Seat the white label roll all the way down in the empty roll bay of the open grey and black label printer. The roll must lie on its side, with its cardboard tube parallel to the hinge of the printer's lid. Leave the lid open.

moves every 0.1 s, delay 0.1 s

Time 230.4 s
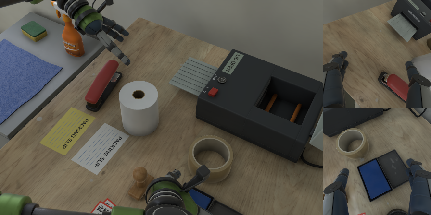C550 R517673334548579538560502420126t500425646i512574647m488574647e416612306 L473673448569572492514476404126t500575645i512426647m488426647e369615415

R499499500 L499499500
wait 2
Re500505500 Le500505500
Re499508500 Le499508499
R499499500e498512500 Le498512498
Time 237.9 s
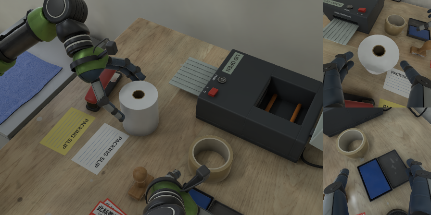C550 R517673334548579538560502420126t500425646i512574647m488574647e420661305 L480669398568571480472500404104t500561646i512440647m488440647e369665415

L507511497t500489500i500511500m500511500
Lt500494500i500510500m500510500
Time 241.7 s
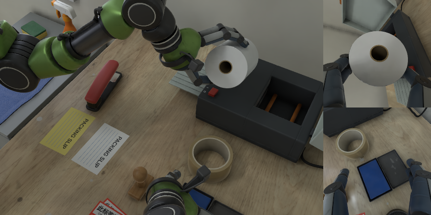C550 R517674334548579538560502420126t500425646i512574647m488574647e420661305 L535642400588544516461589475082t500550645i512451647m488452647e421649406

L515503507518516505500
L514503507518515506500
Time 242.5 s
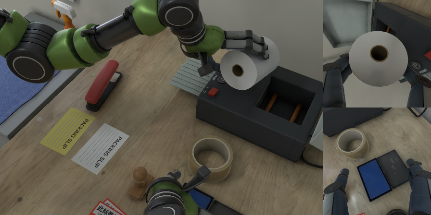C550 R517674334548579538560502420126t500425646i512574647m488574647e420661305 L545646404584554505447581526082t500550645i512451647m488452647e431641406

L506504504519510512500
L505504504519509512500
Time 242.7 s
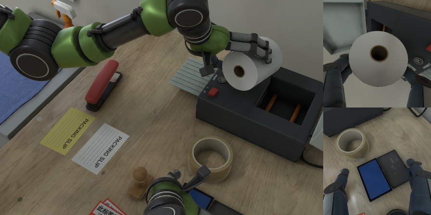C550 R517674334548579538560502420126t500425646i512574647m488574647e420661305 L547647404581558505444574538082t500550645i512451647m488452647e434638405

L505503503519508512500
L503503502520507512500
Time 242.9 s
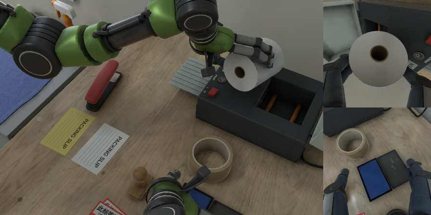C550 R517674334548579538560502420126t500425646i512574647m488574647e420661305 L548648405577563508442565549082t500550645i512451647m488452647e436636404

L503503501520506512500
L502503501520505512500
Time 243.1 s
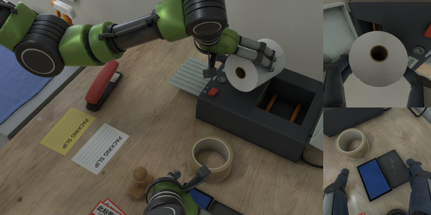C550 R517674334548579538560502420126t500425646i512574647m488574647e420661305 L549649405573567511440556558082t500550645i512451647m488452647e439633402

L501504501521504512500
L501504501521504512500
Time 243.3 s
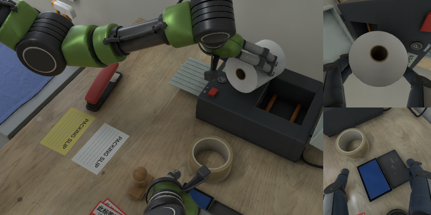C550 R517674334548579538560502420126t500425646i512574647m488574647e420661305 L550650405569570517439544565082t500550645i512451647m488452647e441630400

L501504501521503511500
L500504501519503510500
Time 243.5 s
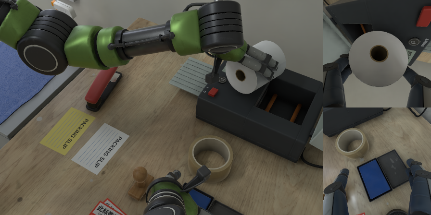C550 R517674334548579538560502420126t500425646i512574647m488574647e420661305 L550651406565572524438532571082t500550645i512451647m488452647e443627398

L499504500518502509500
L499503500515501507500
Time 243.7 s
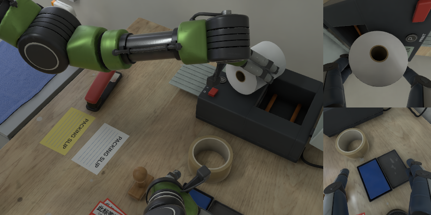C550 R517674334548579538560502420126t500425646i512574647m488574647e420661305 L550652406561573531437520576082t500550645i512451647m488452647e444624396

L498503500512501505500
L498502500508501503500
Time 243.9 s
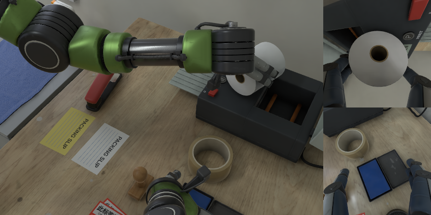C550 R517674334548579538560502420126t500425646i512574647m488574647e420661305 L551654406558573538437509577082t500550645i512450647m488452647e446621394

L498503501506500502500
L498502501504500501500
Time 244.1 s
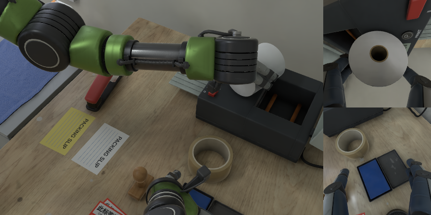C550 R517674334548579538560502420126t500425646i512574647m488574647e420661305 L551654406556572541438504578082t500550645i512450647m488452647e447619393

hold
L497500500
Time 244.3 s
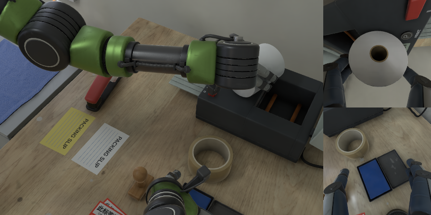C550 R517674334548579538560502420126t500425646i512574647m488574647e420661305 L551655406555571543438501578082t500550645i512450647m488452647e447618392

hold
hold
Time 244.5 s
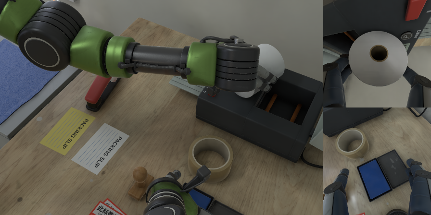C550 R517674334548579538560502420126t500425646i512574647m488574647e420661305 L551655406555571544438500578082t500550645i512450647m488452647e447618392

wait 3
L497498501
hold
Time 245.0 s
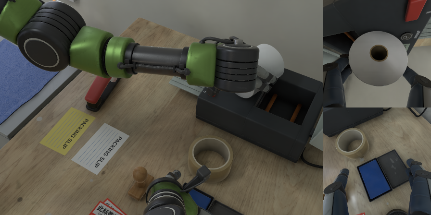C550 R517674334548579538560502420126t500425646i512574647m488574647e420661305 L551655406555571544438500578082t500550645i512450647m488452647e447618392

hold
hold
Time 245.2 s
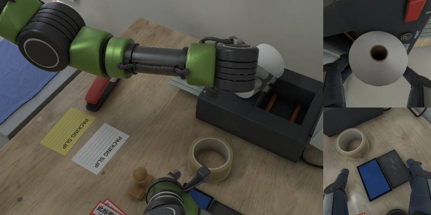C550 R517674334548579538560502420126t500425646i512574647m488574647e420661305 L550655406555571544438500578082t500550645i512450647m488452647e447618392

L498498501t500472497i500523498m500521498
L498497501t500491500i500508500m500507500
L498495500500503501500t500501500i500499500m500499500
L498492499500507502500t500502500i500498500m500498500
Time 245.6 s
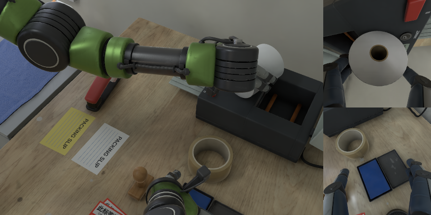C550 R517674334548579538560502420126t500425646i512574647m488574647e420661305 L550655406555571544438500578084t500551645i512449647m488451647e447619392

L498488499500514502500t500503500i500497500m500497500
L497487499501519503500t500504500i500496500m500496500
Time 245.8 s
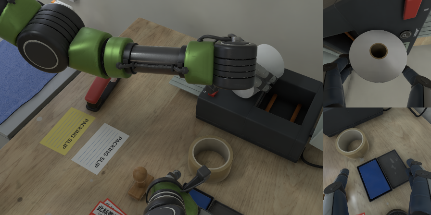C550 R517674334548579538560502420126t500425646i512574647m488574647e420661305 L550654406556571541441500581087t500553645i512448647m488450647e446619392

L497487501501522504500t500512500i500489500m500489500
L497487502501523504500t500518500i500485500m500482500
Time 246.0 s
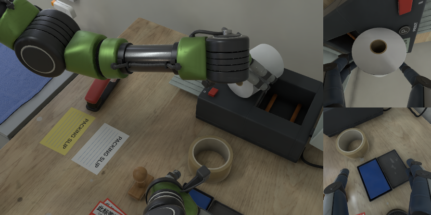C550 R517674334548579538560502420126t500425646i512574647m488574647e420661305 L550652405559572535451498587092t500556645i512445647m488447647e444623393

L498487503501524504500t500518500i500484500m500486501
L497488503501524504500t500510500i500489500m500488500
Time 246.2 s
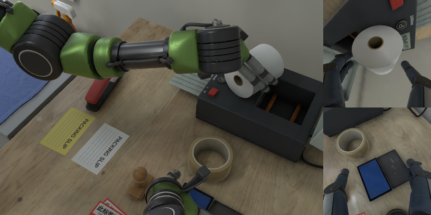C550 R517674334548579538560502420126t500425646i512574647m488574647e420661305 L550650405562574528462497593117t500568645i512434647m488434647e441628395

L497488504500524504500t500504500
L497490505500524504500m500497499
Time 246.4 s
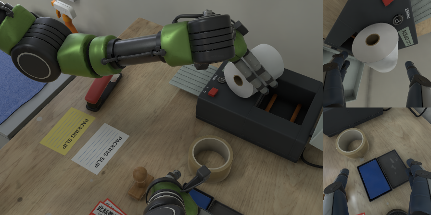C550 R517674334548579538560502420126t500425646i512574647m488574647e420661305 L550648405563575519475496597126t500575645i512427647m488428647e439631397

L497490506501524504500
L497491507501524504500
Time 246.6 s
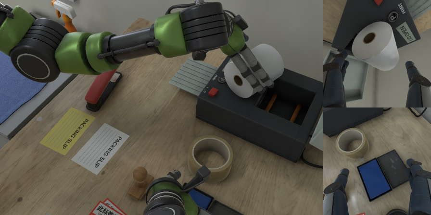C550 R517674334548579538560502420126t500425646i512574647m488574647e420661305 L550647406563577511489495599126t500575645i512426647m488427647e437633399

L497492508501524504500
L498493509500524504500
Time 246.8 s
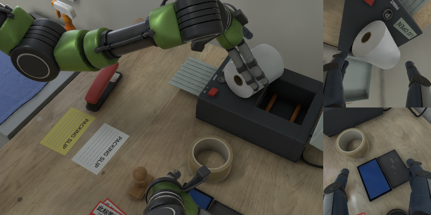C550 R517674334548579538560502420126t500425646i512574647m488574647e420661305 L550646407562579503502494600126t500575645i512426647m488426646e436635401

L498493510500524504500
L498494510500524504500
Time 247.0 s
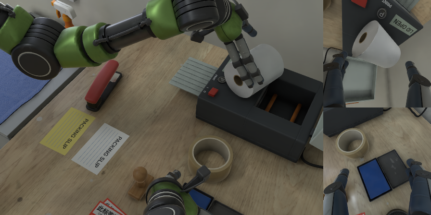C550 R517674334548579538560502420126t500425646i512574647m488574647e420661305 L549645408560580495516494599126t500575645i512426647m488426646e435637404

L498495510500524504500
L498497509500524504500
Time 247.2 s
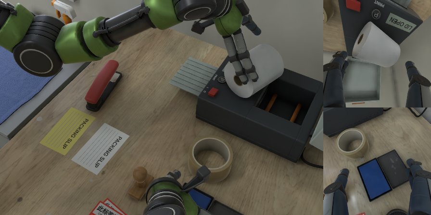C550 R517674334548579538560502420126t500425646i512574647m488574647e420661305 L549644409556582487529495595126t500575645i512426647m488426646e435637407

L498498508500524504500
L499500507500524504500
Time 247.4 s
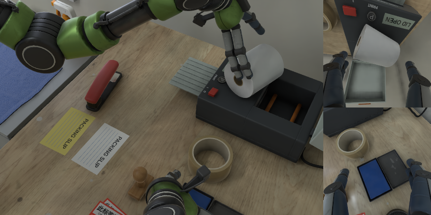C550 R517674334548579538560502420126t500425646i512574647m488574647e420661305 L549644410552583480542495591126t500575645i512426647m488426646e435637410

L499500506500524504500
L499501505500524504500
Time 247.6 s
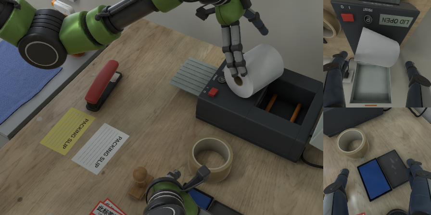C550 R517674334548579538560502420126t500425646i512574647m488574647e420661305 L549644411547584474554496584126t500575645i512426647m488426646e436637412

L499501504500523503500
L499500503500520503500
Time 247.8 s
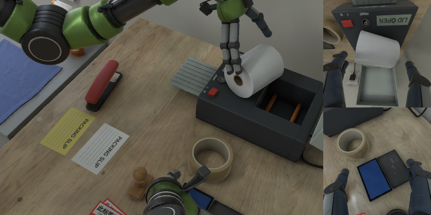C550 R517674334548579538560502420126t500425646i512574647m488574647e420661305 L549644412541585468565498576126t500575645i512426647m488426646e437636415

L499500503500516502500
L499499502500511502500
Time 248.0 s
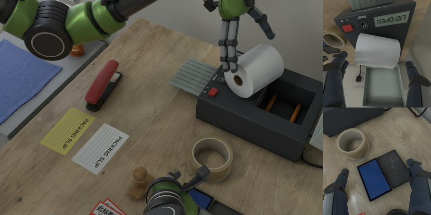C550 R517674334548579538560502420126t500425646i512574647m488574647e420661305 L549644412535586464573499568126t500575645i512426647m488426646e438635417

hold
L499499500500503500500
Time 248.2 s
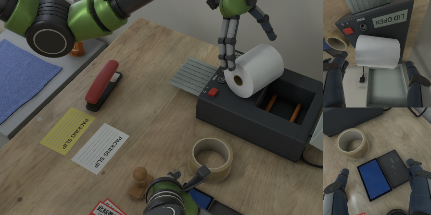C550 R517674334548579538560502420126t500425646i512574647m488574647e420661305 L549645412532587462577500564126t500575645i512426647m488426646e439634418

hold
hold
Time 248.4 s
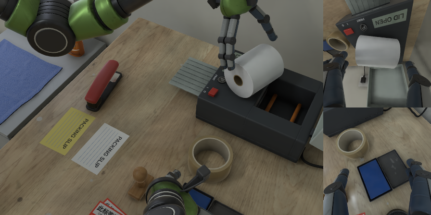C550 R517674334548579538560502420126t500425646i512574647m488574647e420661305 L549645412531587461578500563126t500575645i512426647m488426646e439633419

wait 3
L499499500
hold
hold
L499503500t500491500i500508500m500509500
L499508500500501501500t500488500i500512500m500513500
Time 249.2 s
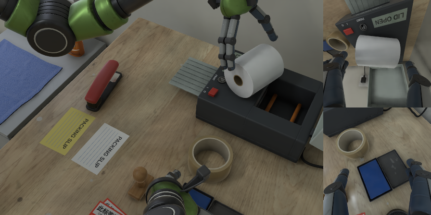C550 R517674334548579538560502420126t500425646i512574647m488574647e420661305 L549645412532587461578500562126t500575645i512427647m488427646e439633419

L499509500t500489500i500510499m500512500
L499508500t500489500i500510499m500511500
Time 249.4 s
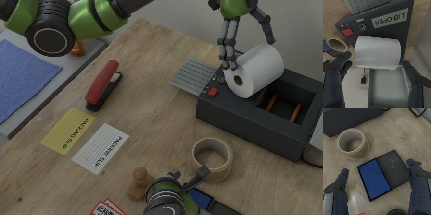C550 R517674334548579538560502420126t500425646i512574647m488574647e420661305 L549646412531587461578500562112t500565646i512436647m488437647e439633419

Lt500489500i500511500m500512500
Lt500489500i500511500m500510500
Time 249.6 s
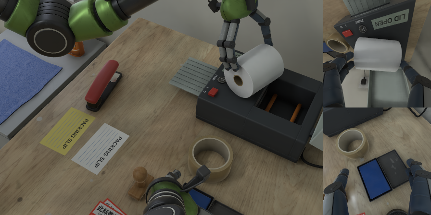C550 R517674334548579538560502420126t500425646i512574647m488574647e420661305 L549647412530587461579500562100t500560646i512442647m488442647e439633419

L498500501t500493501i500505501m500506501
Lt500479501i500515501m500516501
Lt500466499i500525501m500526501
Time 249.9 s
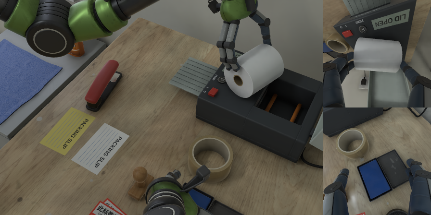C550 R517673334548579538560502420126t500425646i512574647m488574647e420661305 L549648412530587461579500562098t500558645i512444646m488444646e439634419

Lt500465498i500526500m500528500
Lt500463497i500530499m500531499
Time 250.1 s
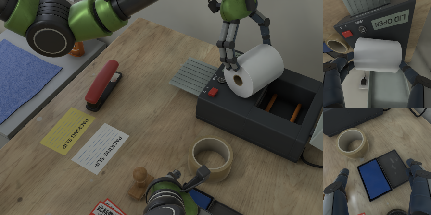C550 R517674334548579538560502420126t500425646i512574647m488574647e420661305 L549648412530587461579500562096t500557646i512444647m488444647e439634419

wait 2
L500496499
L502493497
L508490493500497499500
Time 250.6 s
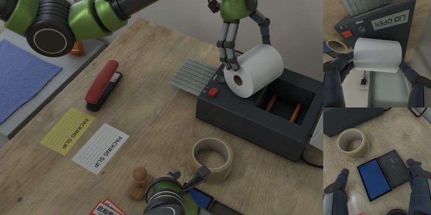C550 R517674334548579538560502420126t500425646i512574647m488574647e420661305 L549648412530587461579501562095t500557645i512444647m488444647e439634419

L513488489500494499500
L518489485499489499500
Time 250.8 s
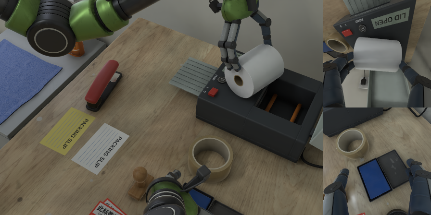C550 R517674334548579538560502420126t500425646i512574647m488574647e420661305 L550647411530587461578501562095t500556645i512444647m488444647e440633418

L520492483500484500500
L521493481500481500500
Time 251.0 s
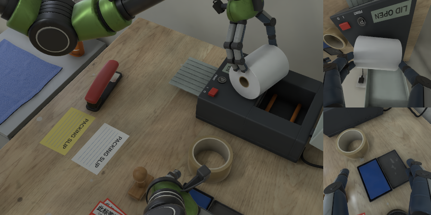C550 R517674334548579538560502420126t500425646i512574647m488574647e420661305 L553646409532587462575501566095t500556645i512444647m488444647e441631416

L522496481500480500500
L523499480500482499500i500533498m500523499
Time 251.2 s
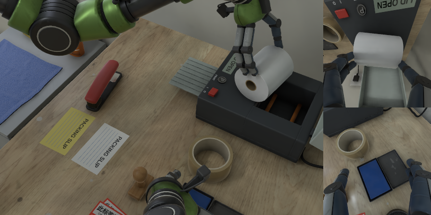C550 R517674334548579538560502420126t500425646i512574647m488574647e420661305 L557645406536587466568501573092t500555646i512443647m488450647e444628414

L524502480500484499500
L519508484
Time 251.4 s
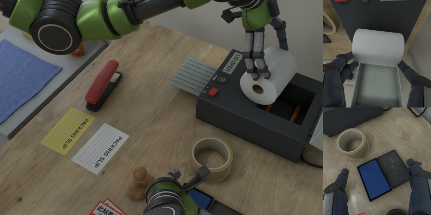C550 R517674334548579538560502420126t500425646i512574647m488574647e420661305 L561645403539587470560501580091t500555646i512442647m488450647e446624410

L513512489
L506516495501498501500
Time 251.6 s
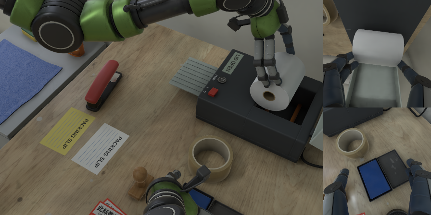C550 R517674334548579538560502420126t500425646i512574647m488574647e420661305 L565646400541587473554501584091t500555646i512442647m488450647e449620408

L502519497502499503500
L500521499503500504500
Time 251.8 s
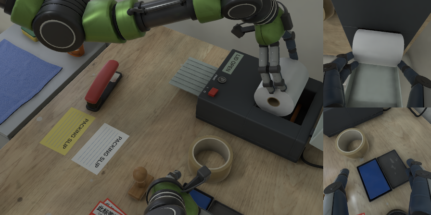C550 R517674334548579538560502420126t500425646i512574647m488574647e420661305 L567649398541587473552501585091t500555646i512442647m488450647e449619407

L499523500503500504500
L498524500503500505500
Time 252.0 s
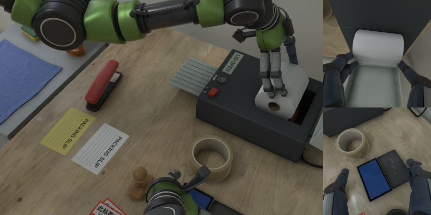C550 R517674334548579538560502420126t500425646i512574647m488574647e420661305 L567652398540588475552501585091t500555646i512442647m488450647e450617406

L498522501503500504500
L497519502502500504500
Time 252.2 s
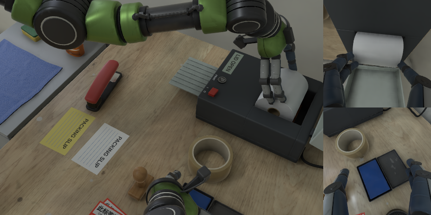C550 R517674334548579538560502420126t500425646i512574647m488574647e420661305 L568657397538589476552501585091t500555646i512443647m488450647e451616405

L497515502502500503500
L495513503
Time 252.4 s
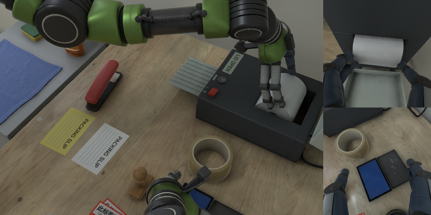C550 R517674334548579538560502420126t500425646i512574647m488574647e420661305 L568659397537590477552501585091t500555646i512442647m488450647e452614405

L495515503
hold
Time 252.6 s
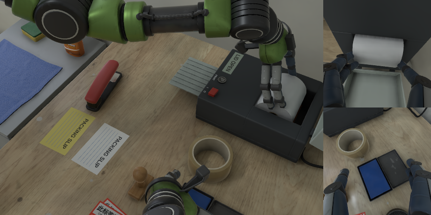C550 R517673334548579538560502420126t500425646i512574647m488574647e420661305 L568660397536590477552501586091t500555646i512443647m488450647e453612405

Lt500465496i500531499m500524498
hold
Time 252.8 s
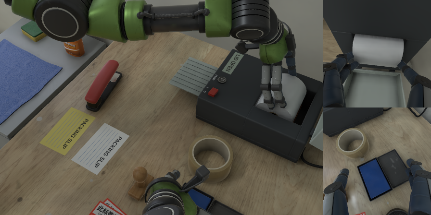C550 R517673334548579538560502420126t500425646i512574647m488574647e420661305 L569660397536590476552502586091t500555646i512443647m488450647e453611405

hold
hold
